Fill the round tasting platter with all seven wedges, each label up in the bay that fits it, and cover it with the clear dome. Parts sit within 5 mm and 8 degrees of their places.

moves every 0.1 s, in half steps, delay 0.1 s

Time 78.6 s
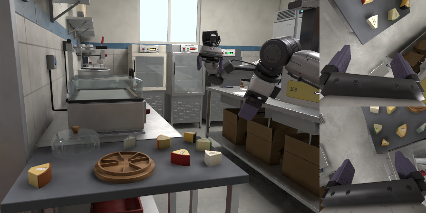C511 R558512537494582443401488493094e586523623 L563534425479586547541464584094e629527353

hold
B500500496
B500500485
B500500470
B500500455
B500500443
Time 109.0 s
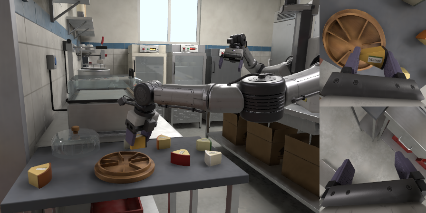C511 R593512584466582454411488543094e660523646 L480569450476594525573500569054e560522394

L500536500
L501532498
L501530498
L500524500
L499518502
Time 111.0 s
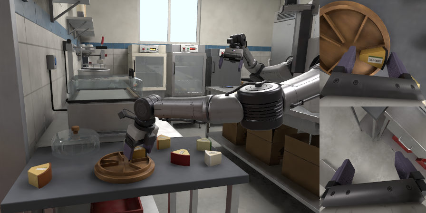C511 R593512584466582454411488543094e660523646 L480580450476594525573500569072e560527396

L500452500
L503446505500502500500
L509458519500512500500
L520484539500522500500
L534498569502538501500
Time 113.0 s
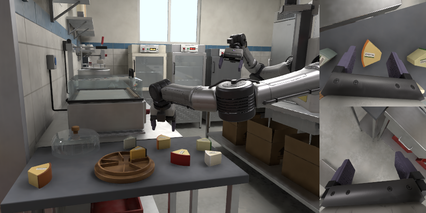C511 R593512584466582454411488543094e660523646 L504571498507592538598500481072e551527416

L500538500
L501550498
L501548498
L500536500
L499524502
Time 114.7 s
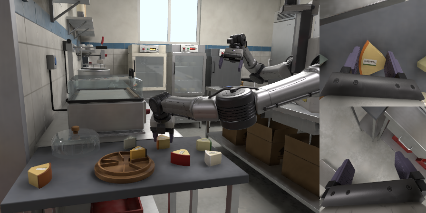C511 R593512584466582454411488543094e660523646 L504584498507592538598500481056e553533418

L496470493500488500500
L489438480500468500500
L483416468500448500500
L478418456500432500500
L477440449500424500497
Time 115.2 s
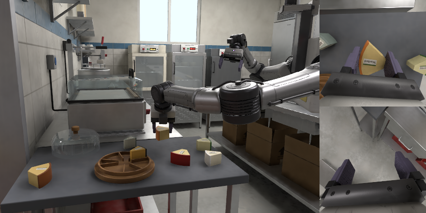C511 R593512584466582454411488543094e660523646 L502570493497592539600500509055e553527412

L476468447500420500500
L476488447500418500497
L476500447500418500500
L477500445500418500500
L477500443500418500497
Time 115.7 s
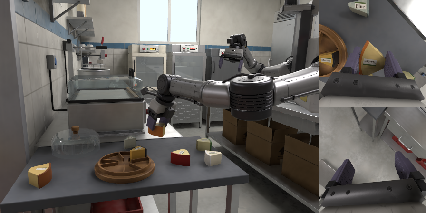C511 R593512584466582454411488543094e660523646 L495565479472592527569500573054e556522401

L479500444500418500500
L479500444500418500500e502492494
L482498442500418500500
L482498442499418502500
L482500442500418500500
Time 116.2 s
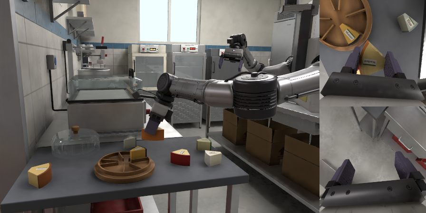C511 R593512584466582454411488543094e660523646 L490564464461592500501500600054e557521399

L483500445500418500500
L485498445500418500500
L486498444500418500500
L486500444500418500500
L487500446499420502500
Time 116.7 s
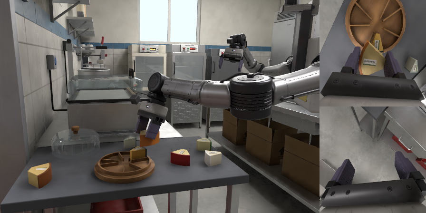C511 R593512584466582454411488543094e660523646 L486565449471592474433500574054e556522402

L488500448499420502500
L489504453500428500500
L491508460500440500500
L493508473500460500500
L498506487500478500500
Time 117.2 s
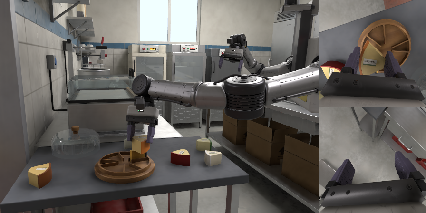C511 R593512584466582454411488543094e660523646 L483566437492592462402500520054e554523407

hold
hold
L498500499
hold
hold
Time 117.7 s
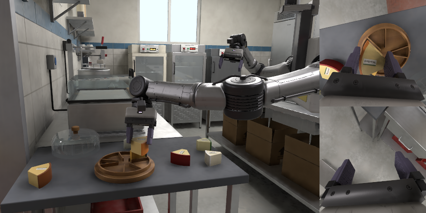C511 R593512584466582454411488543094e660523646 L483567436494592462401500514054e553523408

L500514500
L500528500
L500536500
L500534500
L498532499
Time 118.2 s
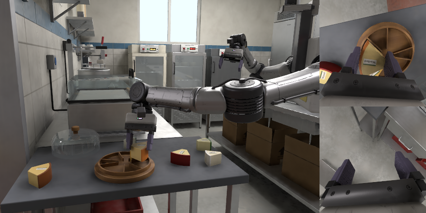C511 R593512584466582454411488543094e660523646 L483572436494592462401500514054e554526409

L500530500
L499524502
L500518500
hold
L500502500
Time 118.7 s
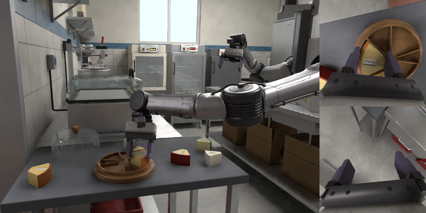C511 R593512584466582454411488543094e660523646 L483579436494592462401500514054e554529410

hold
hold
L500500500500498500518
hold
hold
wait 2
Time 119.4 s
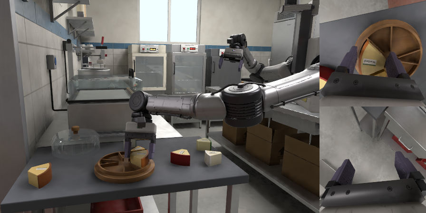C511 R593512584466582454411488543094e660523646 L483579436494592462401500514071e554529410

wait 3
L500488500
L500472500500502500500
L501454502500506500500
L508444509500512500500e499468483
L521458521500530500500
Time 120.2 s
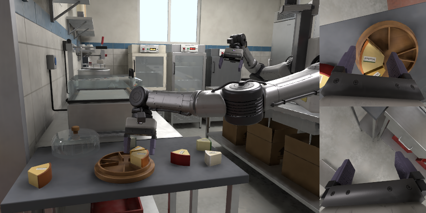C511 R593512584466582454411488543094e660523646 L483574436494592462401500515072e554527409

L535482531501548498500
L548500543501564498500
L552502551501574498500
L553502553501578498500
L555500554502578499500
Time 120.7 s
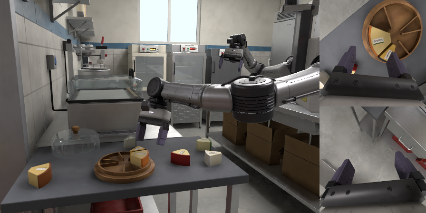C511 R593512584466582454411488543094e660523646 L492568445478592468418500558072e557524399

L556500556502578499500
L558500557501578498500
L558502557501580498500
L558502557501580496500
L559500555501578496500e508494486
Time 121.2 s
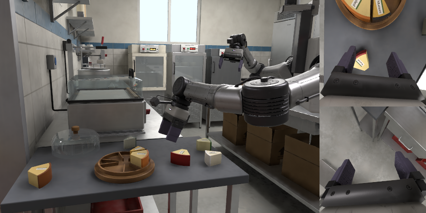C511 R593512584466582454411488543094e660523646 L507568460463593491476500597072e562524391

L560500558501578498500e505492489
L561500556501578498500
L561502556499578498500
L563500556499578498500
L563500556501580498500
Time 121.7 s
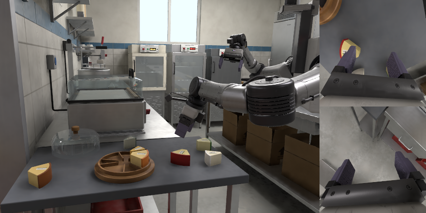C511 R593512584466582454411488543094e660523646 L523568474468593516546501589072e563523389

L563500554501578498500
L564502552499578498500e489498517
L557506546498570499500e485494521
L547508539500560500500e487500521
L532510524501540498500
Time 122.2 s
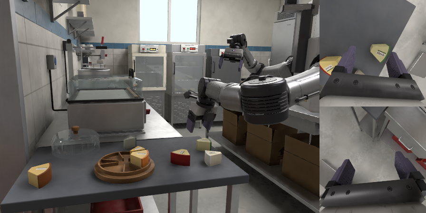C511 R593512584466582454411488543094e661523646 L539569488486594531592501539072e561523393

L517506513501520498500
L507504506500508500500
L501502502
hold
hold
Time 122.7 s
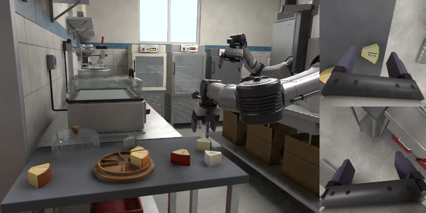C511 R593512584466582454411488543094e660523646 L544570492493594534598500519072e559524396

L498520499
L498540499
L501550498
L502546499
L500536500
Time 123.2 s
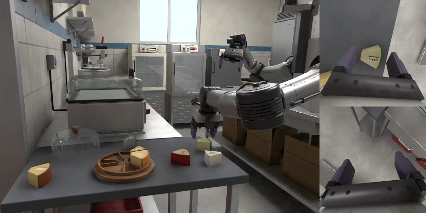C511 R593512584466582454411488543094e660523646 L544578492493594534598500520072e560527396

L500524500
L500512500
hold
L500500500
L500498500500500500480
hold
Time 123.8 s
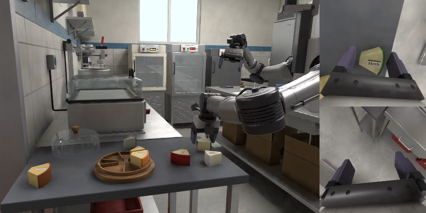C511 R593512584466582454411488543094e660523646 L544583492493594534598500520072e561530396

hold
hold
hold
hold
hold
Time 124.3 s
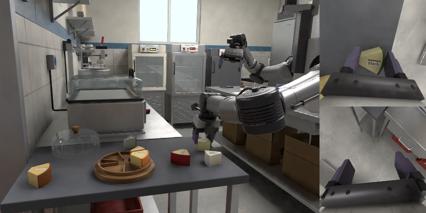C511 R593512584466582454411488543094e660523646 L544582492493594534598500520056e561530396

hold
L492488498500496500500
L483472493500492500500
L456440481500480500500
L431416467500466500500
L409418454500454500500e501452482
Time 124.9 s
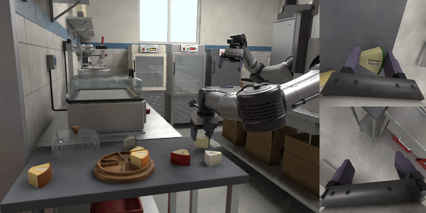C511 R593512584466582454411488543094e660523646 L540577490491594533596500527055e561527395

L396438448500450500500
L391466447500446500500
L391488447500446500500
L393500447498446501500
L393500447498446501500
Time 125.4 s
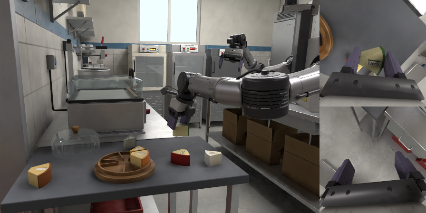C511 R593512584466582454411488543094e660523646 L513563477478594526575499566055e561519392

L391500445499446502500
L391500445499446502500
L393502445499446502500
L395502448499446502500
L404506452500452500500
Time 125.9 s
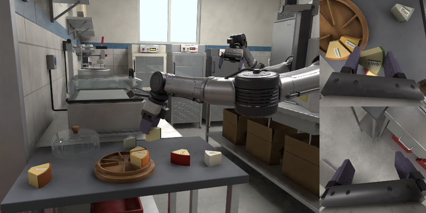C511 R593512584466582454411488543094e660523646 L485563463468594512535500594055e557519398

L420508460499460502500
L447510474499472502500
L473510486498484501500
L488506497
L496502499
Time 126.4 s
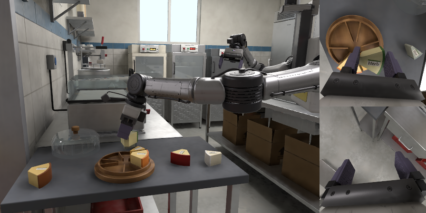C511 R593512584466582454411488543094e660523646 L468565454466594501504500600055e553519409

hold
hold
L501514502
L501530502
L501538502
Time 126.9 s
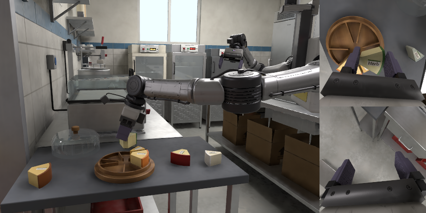C511 R593512584466582454411488543094e660523646 L467567454466594501504501600055e552520410

L502534501
L500530500
L500530500
L500526500
L500518500
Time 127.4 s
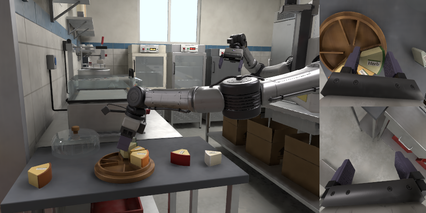C511 R593512584466582454411488543094e660523646 L468576454466594501504501600055e553524411

L500510500
hold
hold
L500502500500500500517
hold
hold
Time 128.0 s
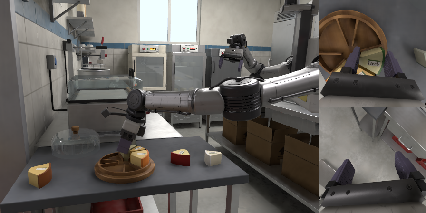C511 R593512584466582454411488543094e660523646 L468578454466594501504501600055e553525411

hold
hold
hold
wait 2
L500486500e502486494
L501472498500502500500
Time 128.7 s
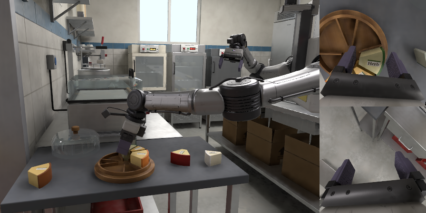C511 R593512584466582454411488543094e660523646 L468578454466594501504501600072e553525411

L506456500500504500500
L518454501501510498500
L549466504501526498500
L580486503501542498500
L609500505501554498500
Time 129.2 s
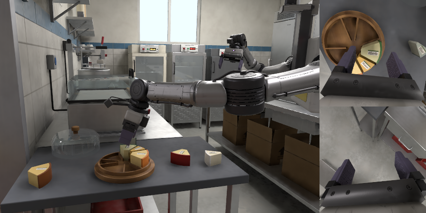C511 R593512585466582454411488543094e660523646 L472568454466594504513501599072e554520405

L625502508501562498500
L631502510499566496500
L633502508499568496500
L635502509499568496500
L636502507499568498500e545490447
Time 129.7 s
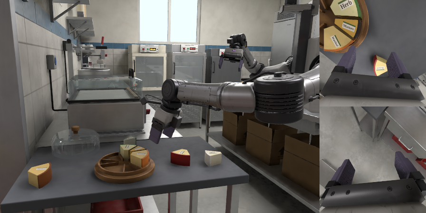C511 R593512584466582454411488543094e660523646 L503568456474595520563501578072e567520383

L634502506499568498500e544486450
L629502507499568498500
L619506506497562497500
L603512506497552497500
L570512504499534498500
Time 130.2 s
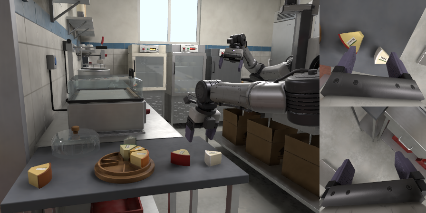C511 R593512584466582454411488543094e660523646 L537569458490595528595501530072e578518371

L537508503501518498500
L513504500501508498500
hold
hold
hold
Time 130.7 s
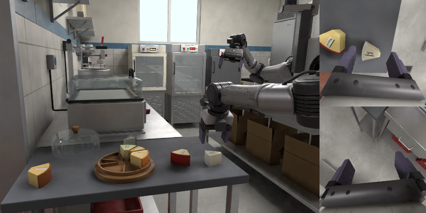C511 R593512584466582454411488543094e660523646 L547570458496596529599500513072e580518369

L500520500
L500540500
L500550500
L500548500
L500536500
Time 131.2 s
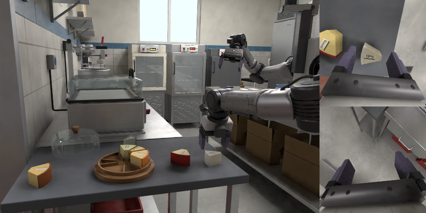C511 R593512584466582454411488543094e660523646 L547577458496596529599500513072e580521370

L500524500
hold
L500504500
hold
L500500500500500500480
hold
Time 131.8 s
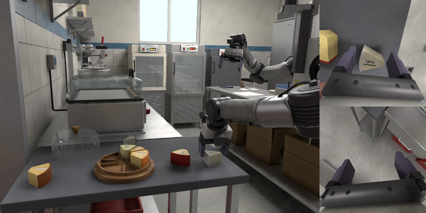C511 R593512584466582454411488543094e660523646 L547583458496596529599500513072e580523371

hold
hold
hold
hold
hold
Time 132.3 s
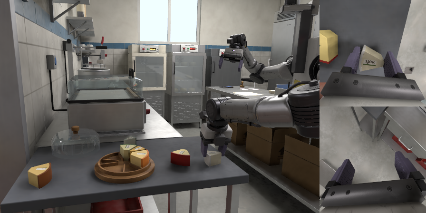C511 R593512584466582454411488543094e660523646 L547583458496596529599500513055e580523371

hold
L492488498500496500497
L483470495500488500500
L459440484500470500500e499470496
L433416474500452500500
L410418465499436502500
L399440460499428502500
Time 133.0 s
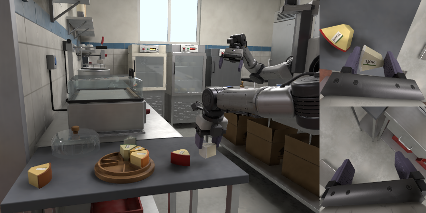C511 R593512584466582454411488543094e660523646 L539572455491596528595500533055e580518370

L396468458500422500500
L394488458500422500500
L394498458500422500500
L396502457499422502500
L397502455499422502500
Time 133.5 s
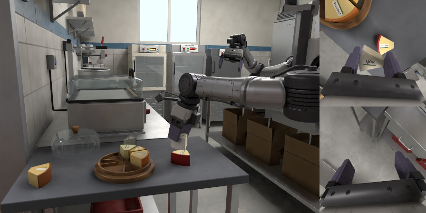C511 R593512584466582454411488543094e660523646 L512563444476596516552499585055e575517374

L397500455499422502500e460498544
L396500457498422499500
L398502457498424499500
L409508462499430502500
L424510467499442502500
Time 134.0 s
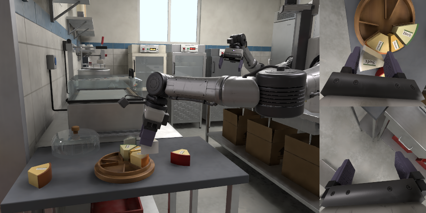C511 R593512584466582454411488543094e660523646 L485563432472596496485500599055e564517386

L451512477498460501500
L472510488498480501500
L490506497498492499500
L498504499500498500500
hold
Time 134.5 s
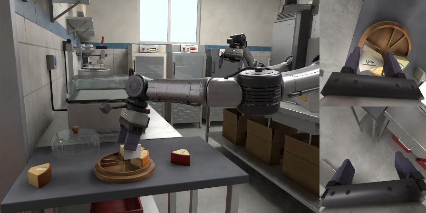C511 R593512584466582454411488543094e660523646 L473565427474596487454500589055e558518396

L500500500
L500502500
L500514500
L500528500
L500534500
